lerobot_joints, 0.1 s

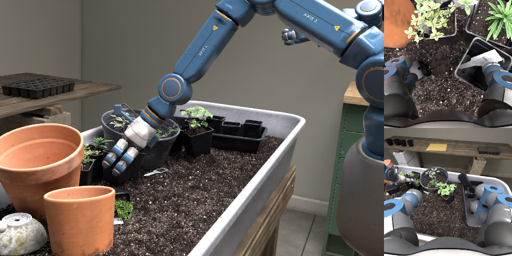R joints 11 31 51 126 10 -20 43, 448 146 406, 55 77 -31, 81 -59 -4, 78, tips 0 -51 116, 15 49 117, -15 49 117. L joints 21 46 -43 97 2 -4 109, 367 664 99, 18 57 -80, 91 -40 -8, 104, tips 0 64 116, 15 -62 118, -15 -62 117. Torso joints 222. Camera -673 929 455, 89 -39 -25, -39 -92 6
{"right_j1.pos": 11.4, "right_j2.pos": 30.6, "right_j3.pos": 51.5, "right_j4.pos": 125.9, "right_j5.pos": 9.5, "right_j6.pos": -20.5, "right_j7.pos": 43.2, "right_grip.pos": 68, "right_thumb_x.pos": 0.0, "right_thumb_y.pos": -51.0, "right_thumb_z.pos": 116.0, "right_index_x.pos": 15.2, "right_index_y.pos": 49.4, "right_index_z.pos": 117.4, "right_middle_x.pos": -15.5, "right_middle_y.pos": 48.8, "right_middle_z.pos": 117.0, "left_j1.pos": 21.3, "left_j2.pos": 46.0, "left_j3.pos": -43.4, "left_j4.pos": 97.3, "left_j5.pos": 2.4, "left_j6.pos": -4.2, "left_j7.pos": 109.4, "left_grip.pos": 91, "left_thumb_x.pos": 0.0, "left_thumb_y.pos": 64.2, "left_thumb_z.pos": 116.3, "left_index_x.pos": 15.2, "left_index_y.pos": -62.4, "left_index_z.pos": 117.8, "left_middle_x.pos": -15.0, "left_middle_y.pos": -62.2, "left_middle_z.pos": 117.2, "t1.pos": 221.9}

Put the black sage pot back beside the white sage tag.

{"right_j1.pos": 11.4, "right_j2.pos": 30.6, "right_j3.pos": 51.5, "right_j4.pos": 126.0, "right_j5.pos": 9.5, "right_j6.pos": -20.5, "right_j7.pos": 43.2, "right_grip.pos": 68, "right_thumb_x.pos": 0.0, "right_thumb_y.pos": -51.3, "right_thumb_z.pos": 116.0, "right_index_x.pos": 15.2, "right_index_y.pos": 50.0, "right_index_z.pos": 117.3, "right_middle_x.pos": -15.5, "right_middle_y.pos": 49.1, "right_middle_z.pos": 117.0, "left_j1.pos": 20.5, "left_j2.pos": 44.6, "left_j3.pos": -44.1, "left_j4.pos": 98.4, "left_j5.pos": 2.2, "left_j6.pos": -3.8, "left_j7.pos": 108.9, "left_grip.pos": 91, "left_thumb_x.pos": 0.0, "left_thumb_y.pos": 63.5, "left_thumb_z.pos": 116.2, "left_index_x.pos": 15.2, "left_index_y.pos": -62.2, "left_index_z.pos": 117.5, "left_middle_x.pos": -15.0, "left_middle_y.pos": -61.9, "left_middle_z.pos": 117.5, "t1.pos": 222.0}
